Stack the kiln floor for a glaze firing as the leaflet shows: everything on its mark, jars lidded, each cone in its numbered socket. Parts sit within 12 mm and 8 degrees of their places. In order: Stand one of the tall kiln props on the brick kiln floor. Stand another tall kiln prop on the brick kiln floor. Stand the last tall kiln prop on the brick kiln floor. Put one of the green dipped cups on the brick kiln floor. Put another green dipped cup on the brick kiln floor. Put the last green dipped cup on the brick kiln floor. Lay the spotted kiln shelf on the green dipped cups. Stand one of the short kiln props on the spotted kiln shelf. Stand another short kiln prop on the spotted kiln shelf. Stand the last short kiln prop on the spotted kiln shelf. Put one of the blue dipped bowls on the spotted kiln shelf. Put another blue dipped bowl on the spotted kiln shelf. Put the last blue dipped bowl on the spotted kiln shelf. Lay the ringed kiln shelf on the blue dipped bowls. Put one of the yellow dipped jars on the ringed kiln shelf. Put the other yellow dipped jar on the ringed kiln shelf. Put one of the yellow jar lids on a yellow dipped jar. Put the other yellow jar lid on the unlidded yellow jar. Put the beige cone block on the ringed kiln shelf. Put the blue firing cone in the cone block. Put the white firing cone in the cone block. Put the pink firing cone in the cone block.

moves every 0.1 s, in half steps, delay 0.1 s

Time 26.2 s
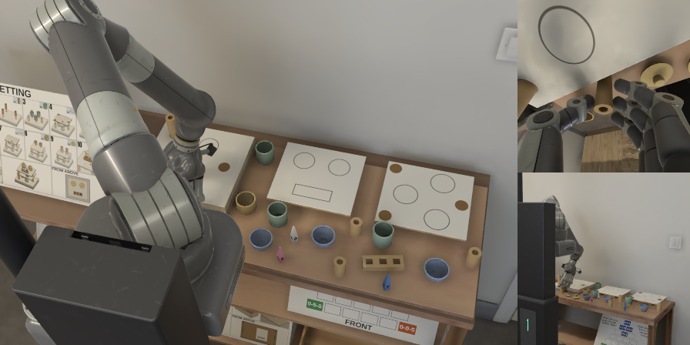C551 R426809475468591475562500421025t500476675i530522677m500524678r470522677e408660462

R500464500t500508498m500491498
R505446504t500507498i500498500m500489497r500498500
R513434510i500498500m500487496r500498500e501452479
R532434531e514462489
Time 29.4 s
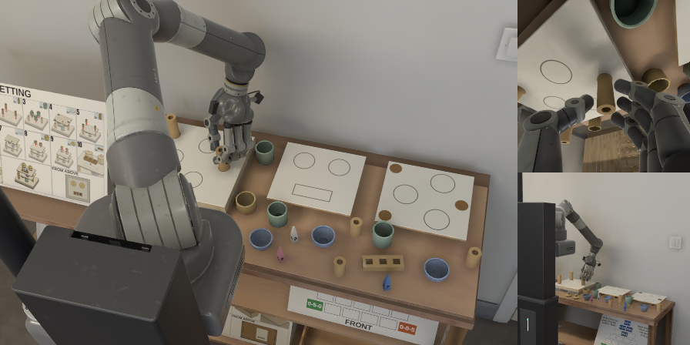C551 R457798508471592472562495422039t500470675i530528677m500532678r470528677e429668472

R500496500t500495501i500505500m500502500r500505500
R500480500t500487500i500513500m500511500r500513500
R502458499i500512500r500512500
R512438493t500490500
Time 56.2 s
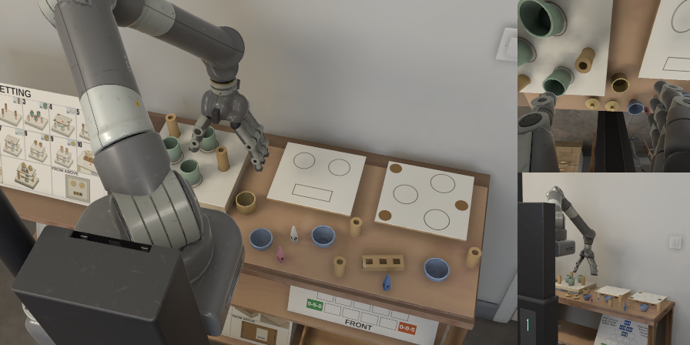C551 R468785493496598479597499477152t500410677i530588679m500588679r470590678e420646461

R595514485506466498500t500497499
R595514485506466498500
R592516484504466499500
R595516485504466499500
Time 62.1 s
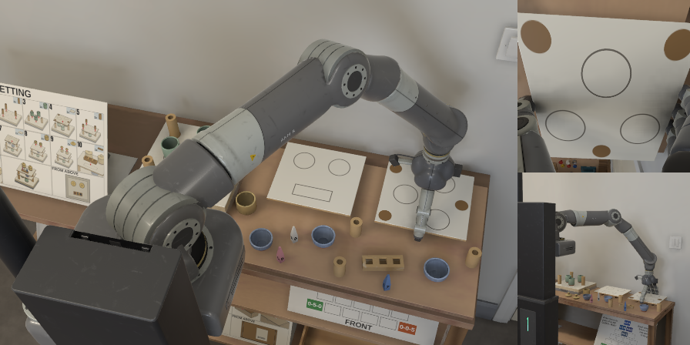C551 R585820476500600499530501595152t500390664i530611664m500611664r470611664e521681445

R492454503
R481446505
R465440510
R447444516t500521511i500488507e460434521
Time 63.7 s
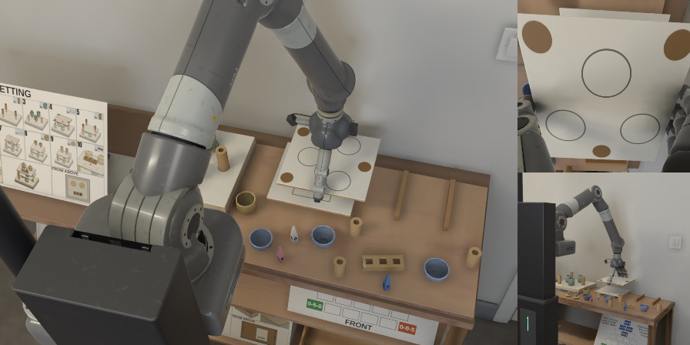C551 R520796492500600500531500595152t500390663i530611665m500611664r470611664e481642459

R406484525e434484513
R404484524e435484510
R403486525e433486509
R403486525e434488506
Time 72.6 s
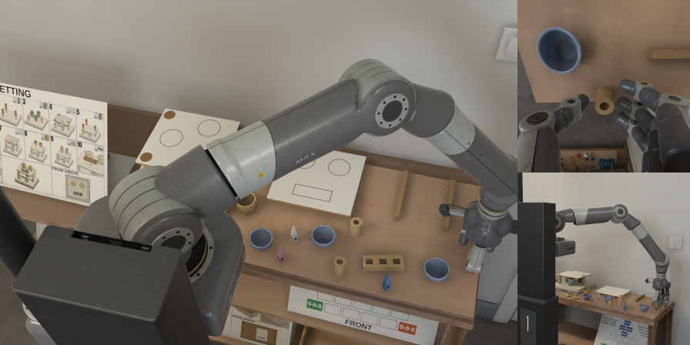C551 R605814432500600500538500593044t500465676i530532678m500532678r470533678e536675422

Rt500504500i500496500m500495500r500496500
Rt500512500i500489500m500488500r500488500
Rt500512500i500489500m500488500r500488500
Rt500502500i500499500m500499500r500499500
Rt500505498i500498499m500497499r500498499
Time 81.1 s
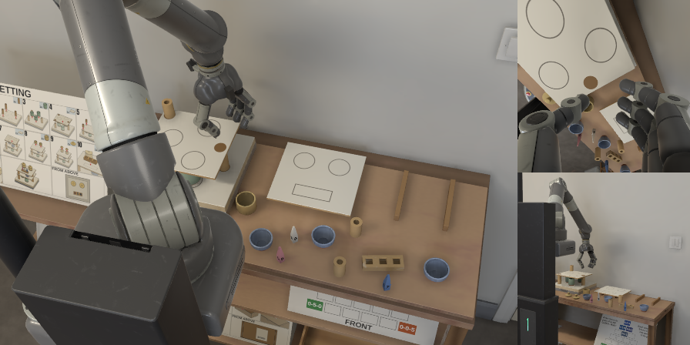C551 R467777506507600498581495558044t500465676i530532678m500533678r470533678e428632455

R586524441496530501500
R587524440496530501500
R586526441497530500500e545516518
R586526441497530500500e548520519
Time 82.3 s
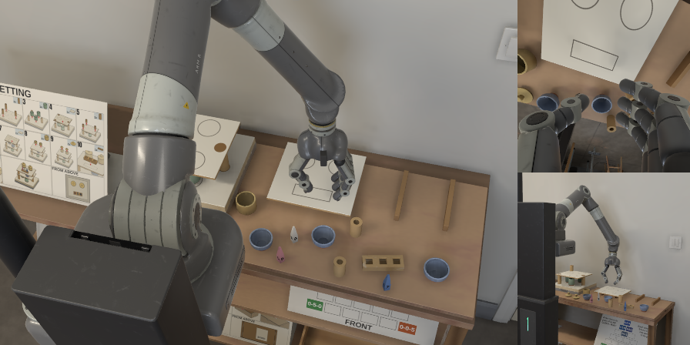C551 R525794467499599487600500492044t500465676i530532678m500533678r470533678e470646464

R567524453498524501500
R550524466500518500500
R534522476499512498500
R517512486
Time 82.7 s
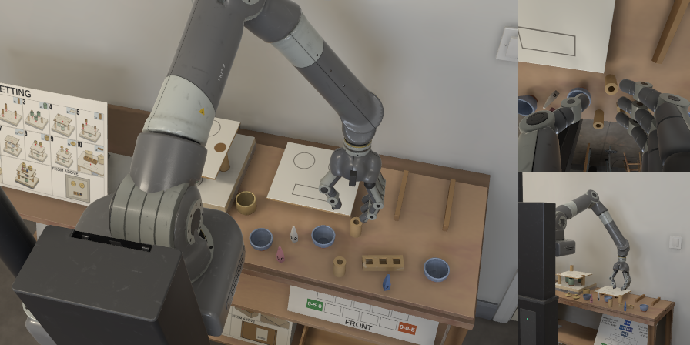C551 R538800458496599487597501476044t500465676i530532678m500533678r470533678e481653464

hold
hold
R498500501500500500500
hold
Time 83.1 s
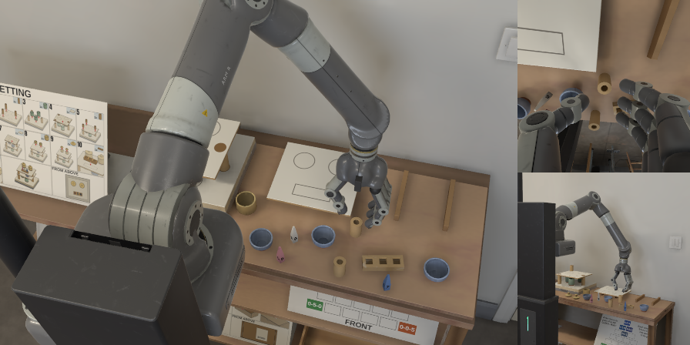C551 R539800457497599486597500475044t500465676i530532678m500533678r470533678e482654464

R500504500
R500520500
R500538500
R500550500
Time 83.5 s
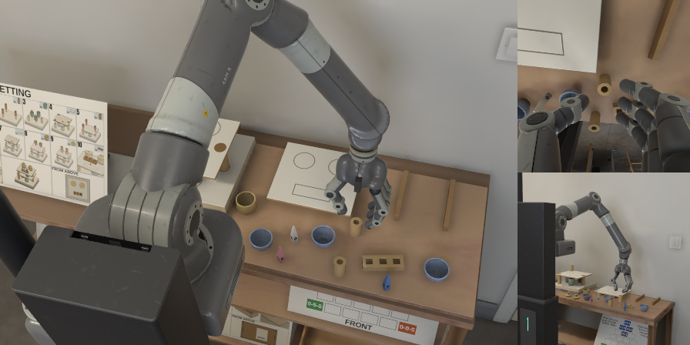C551 R539804458496599486597500475044t500465676i530532678m500533678r470533678e483657465

R502548499
R500538500
R499526498
R500512500
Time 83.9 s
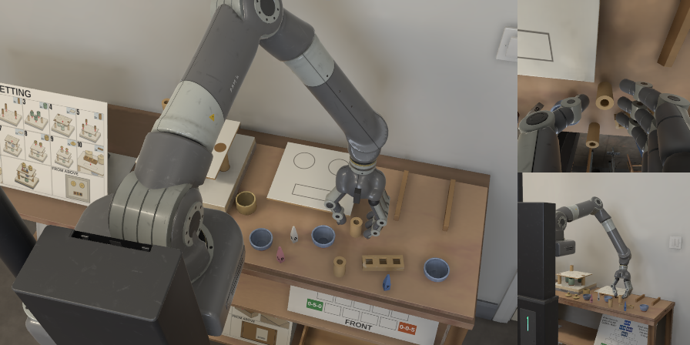C551 R539813457496599486597500475044t500465676i530532678m500533678r470533678e486664466

R500504500
hold
Rt500504500i500495500m500495500r500496500
Rt500512500i500487500m500488500r500488500
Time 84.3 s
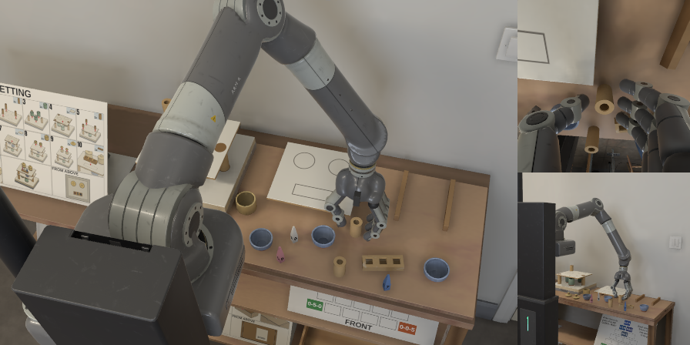C551 R539814457496599486597500475043t500465676i530532678m500532678r470532678e486664466

Rt500512500m500488500r500488500
Rt500510500i500494500m500494500r500495500
Ri500497500m500500499r500495500
Rt500503499i500498499m500497499r500499500
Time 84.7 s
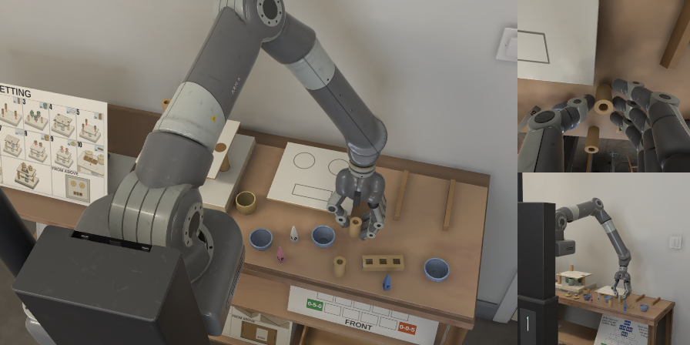C551 R539814457496599486597500475026t500475676i530521678m500524679r470522678e486664466

Rt500506497i500496498m500493498r500496499
Rt500509496i500494498m500490497r500496498
R500496500
R498482501t500509497i500496499m500489497r500496499
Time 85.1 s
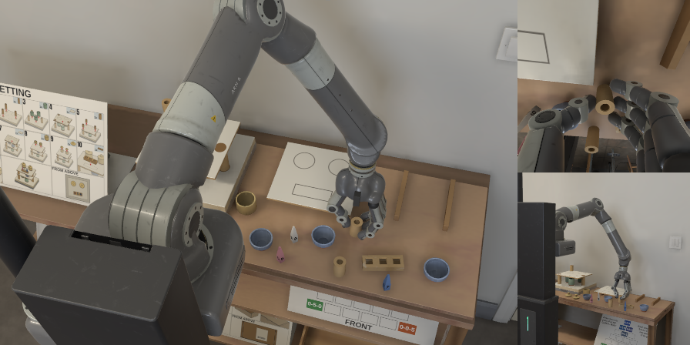C551 R539814457496599486597500475024t500477675i530516677m500524678r470518677e486664466

R496464501e482476499
R484448505500502500500
R467438510m500488497
R445436520500502500500
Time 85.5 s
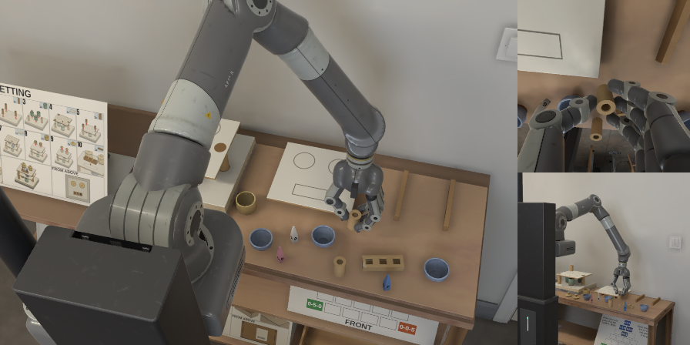C551 R536803459497599487597500474023t500478675i530514676m500525679r470515676e480655465

R426442525500504500500
R412454530498506501500
R405464534498506501500
R403472535498506501500i500499500m500487496
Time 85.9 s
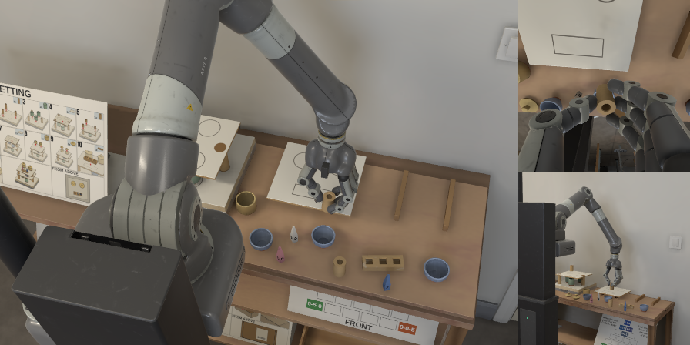C551 R517793465496599487596500471023t500478675i530514676m500525679r470515676e463644464

R403476535498506501500
R402478533498506501500
R402476533e415482488
R402476533501504502500
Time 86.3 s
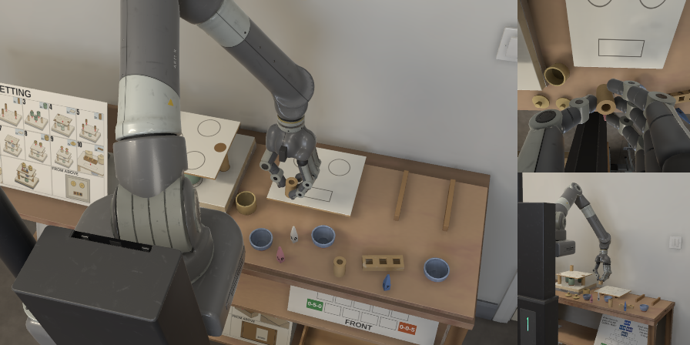C551 R495787472496599487594500467023t500478675i530513676m500525679r470515676e444639462

R403476535500506500500
R405478534498506501500
R403478535500506503500
R403476535500506500500
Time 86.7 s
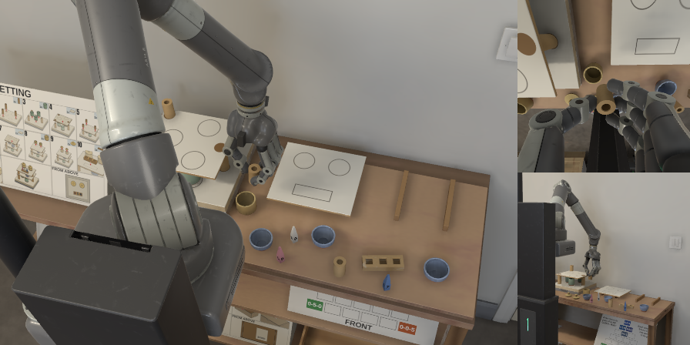C551 R473782480495599487593500462023t500478675i530513676m500525679r470515676e427635456

R402476533500506500500
R400476535500506503500
R402478533500506503500
R405478534500504500500e439500467
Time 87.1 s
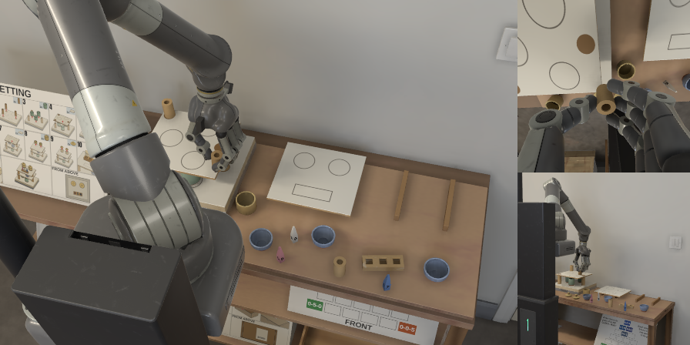C551 R451777487494599487591500458023t500478675i530513676m500525679r470515676e413632449

R403476535500504500500e440504468
R400476535498506501500t500507498m500486495
R403480535500506500500
R405486534501506502500
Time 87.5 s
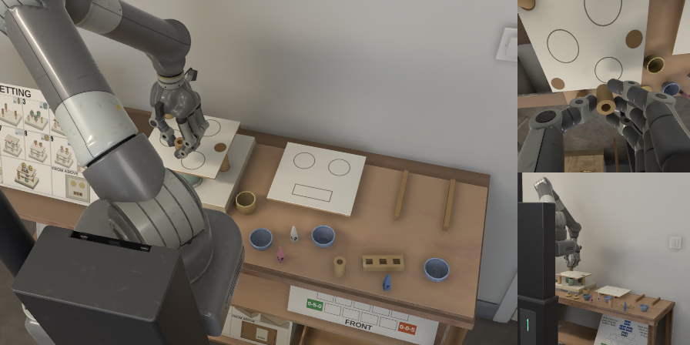C551 R430772495494599487589499454023t500478675i530513676m500524679r470515676e400634442

R403492532501506502500
R417506530
R434520523500502500500
R460528514
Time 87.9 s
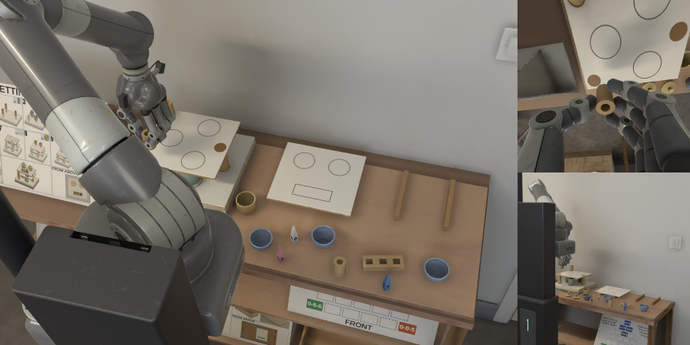C551 R411773501494599488587499451023t500478675i530513676m500524679r470515676e393638439

R482530506501502502500
R497518502
hold
hold
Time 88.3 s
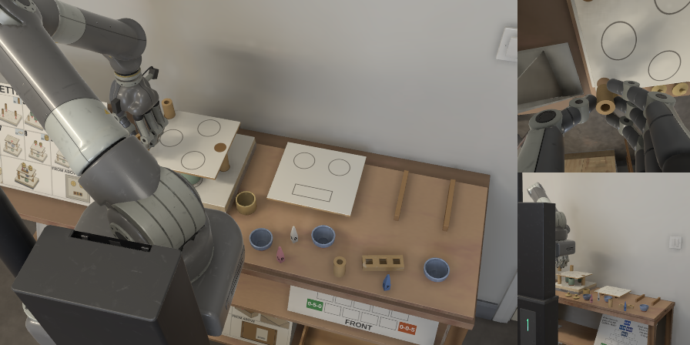C551 R409777502493599488587500451023t500478675i530513676m500524679r470515676e391642441

hold
hold
R498510501496500498500
R497522502494500495500
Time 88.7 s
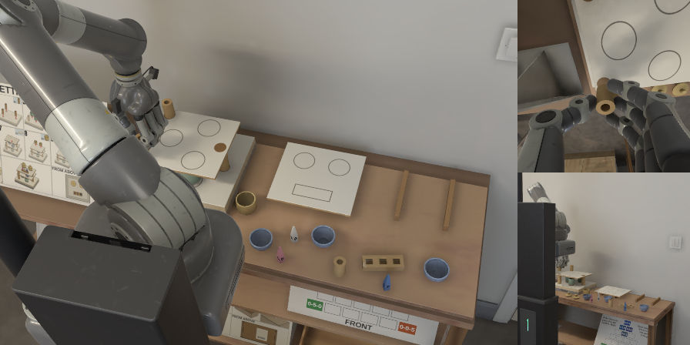C551 R408778502494599487587499451023t500478675i530513676m500524679r470515676e391643441

R497526502495500494500
R498524501
R502520499
R502514499t500505499m500490497
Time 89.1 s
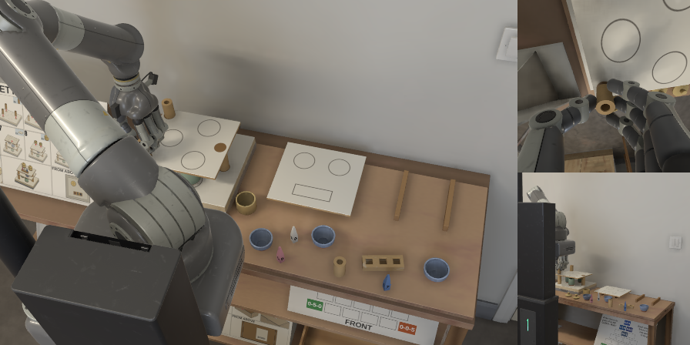C551 R408783502497599485587495451023t500478675i530513676m500524679r470515676e389648443

Rt500502500m500497499
Rt500499500i500501500m500501500r500501500
Rt500498500i500502500m500502500r500502500
Rt500497500i500504500m500503500r500504500
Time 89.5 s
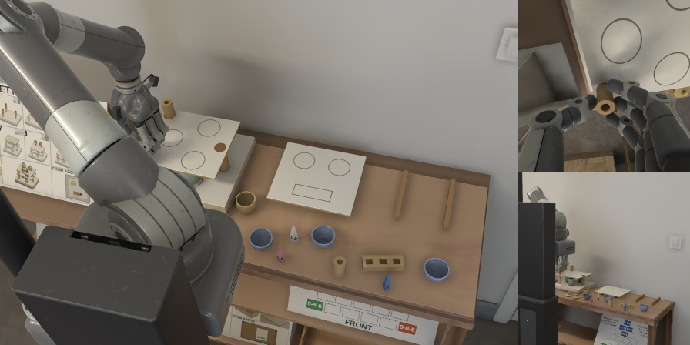C551 R408784502497599485587495451026t500476676i530514676m500526679r470516676e389648443

Rt500496500i500505500m500504500r500505500
Rt500491500i500514501m500507499r500512501
Rt500493500i500513501m500504499r500511501
Ri500511501r500509501
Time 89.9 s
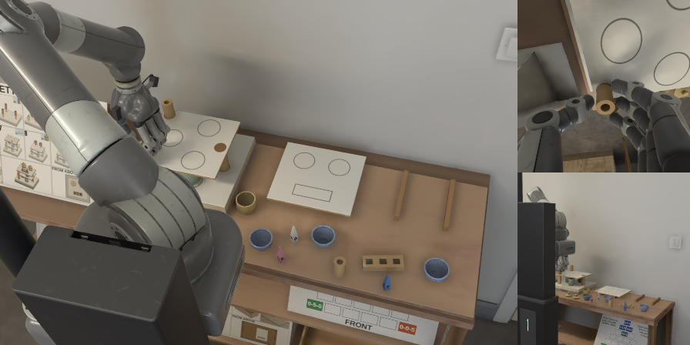C551 R408784502497599485587495451039t500469676i530525677m500532678r470526677e389648443

Rt500497500i500506501r500505501
R501496502t500497500i500505501m500501500r500504501
R501480502t500497500
R500460500
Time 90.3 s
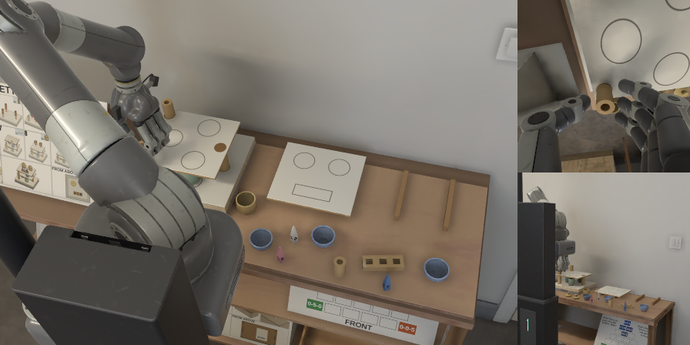C551 R408782502497599485587495451043t500466676i530532678m500532678r470531678e390647443

R503438498r500502500
R509426493498502501500r500501500
R537432476498508501500e518450474
R566452461498512501500e524454479
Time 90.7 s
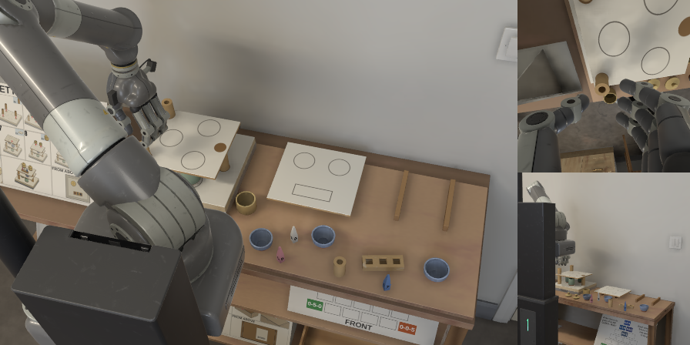C551 R412768500495599485585496448044t500465676i530533678m500532678r470533678e392637437

R583480450497514502500e532464495
R591504444497516502500
R591520444497518502500
R589526446497518502500
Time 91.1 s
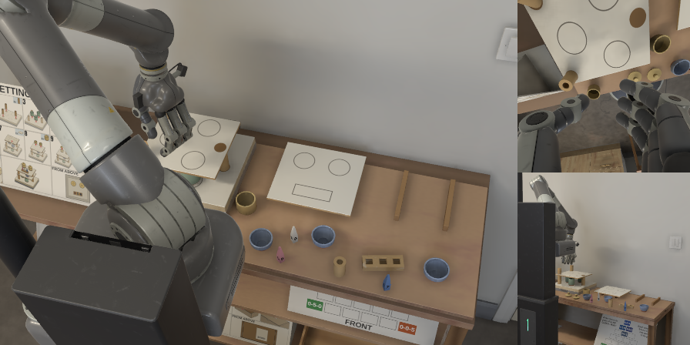C551 R431767488491598485579497438044t500465676i530533678m500533678r470533678e400630438

R589528446497516502500
R589528446498516501500
R589526446498516501500
R588526444498516501500
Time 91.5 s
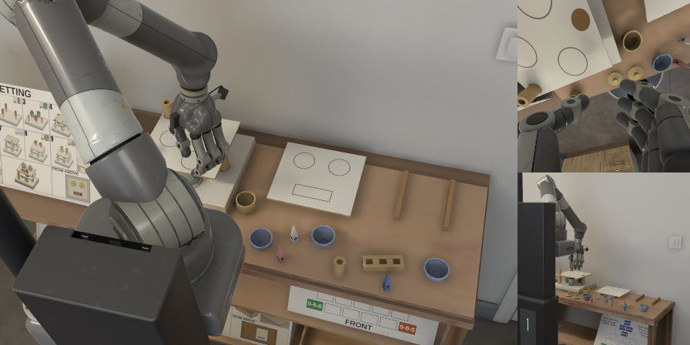C551 R451773476487598485570498429044t500465676i530533678m500533678r470533678e411630446

R589528446498518501500
R589530446498518501500e559520543
R589528446498516501500
R589528446498516501500
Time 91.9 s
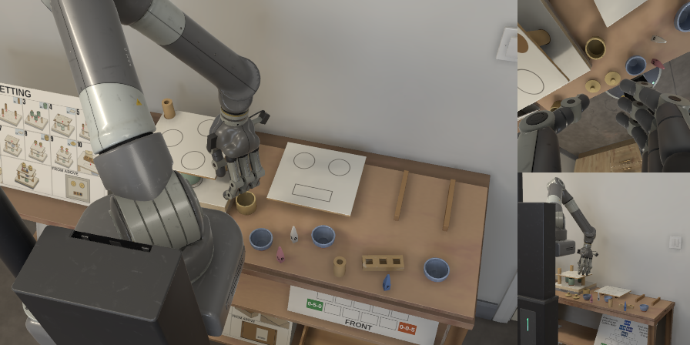C551 R471780464484598486560498420044t500465676i530533678m500533678r470533678e425633455

R589528446500516503500
R589528446500518503500
R589526446500518503500
R588526444498516501500
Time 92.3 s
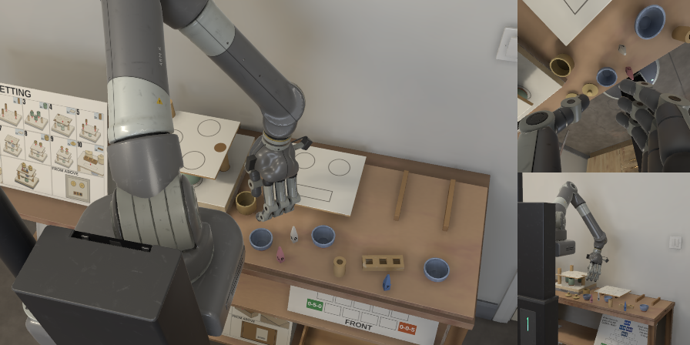C551 R490786452479597487549499413044t500465676i530533678m500533678r470533678e446639463

R588528444498516501500
R588528444500516503500
R589528446501516502500e596544506
R588530447500518500500e591546500
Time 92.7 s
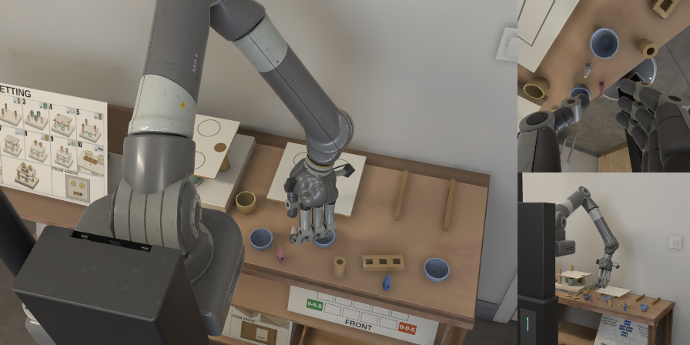C551 R510793440476596490538500408044t500465676i530533678m500533678r470533678e468648466

R579530451498516501500e585542495
R568528457501512502500e577540491
R553524467500510500500e558532490
R536522477500508500500e541528494
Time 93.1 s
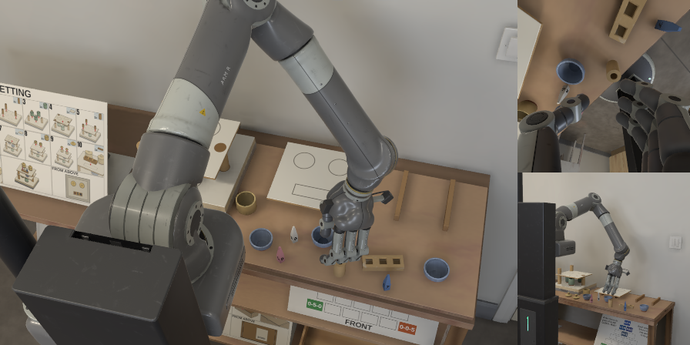C551 R526799431473596492528500404044t500465676i530533678m500533678r470533678e486657464

R517514489e520514497
hold
hold
hold
